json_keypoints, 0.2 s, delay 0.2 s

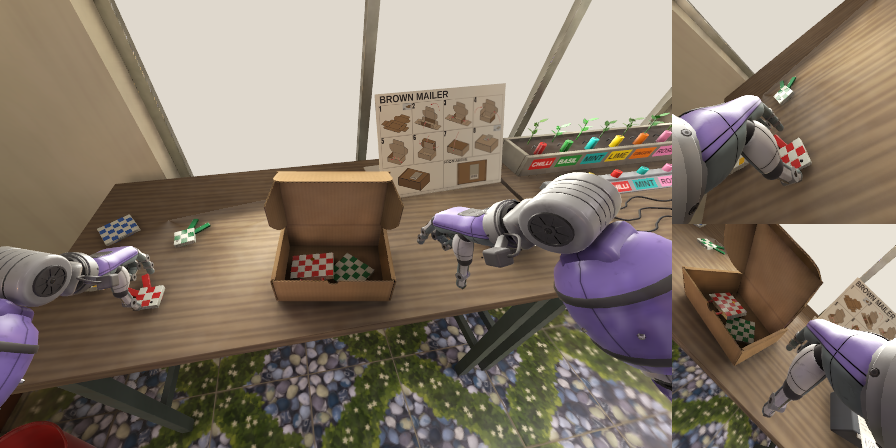R 460 -195 142, 0 0 -100, 91 42 0, 64, tips 15 -7 124, 15 101 125, 6 43 74, -10 40 66. L 466 398 50, 0 0 -100, -99 -15 0, 47, tips 15 -4 124, 15 -90 125, 6 -43 74, -10 -40 66. Base. Head -1 45. Camera 162 -1 531, 71 -1 -71, -1 -100 0
{"right": {"points": [460.6, -195.8, 261.8, 422.2, -213.3, 141.8, 498.7, -177.6, 141.8], "thumb": [14.9, -7.3, 124.4], "index": [14.6, 100.9, 124.9], "middle": [6.4, 43.3, 74.3], "ring": [-9.8, 40.3, 65.8]}, "left": {"points": [465.5, 398.9, 170.4, 432.9, 393.5, 50.3, 499.4, 403.4, 50.6], "thumb": [15.1, -4.2, 124.4], "index": [14.9, -89.6, 125.5], "middle": [6.1, -43.2, 74.3], "ring": [-9.9, -40.1, 66.2]}, "base": [0.0, 0.0, 0.000], "head": [-0.010, 0.783]}

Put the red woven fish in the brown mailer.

{"right": {"points": [460.5, -195.6, 261.8, 422.1, -213.1, 141.8, 498.6, -177.4, 141.8], "thumb": [15.0, -6.9, 124.9], "index": [14.7, 100.4, 125.4], "middle": [6.4, 43.3, 74.4], "ring": [-9.8, 40.4, 65.8]}, "left": {"points": [464.9, 399.0, 134.5, 432.5, 393.8, 14.2, 499.1, 403.8, 14.7], "index": [15.0, -89.4, 125.3], "middle": [6.1, -43.2, 74.6], "ring": [-9.9, -40.1, 66.6]}}
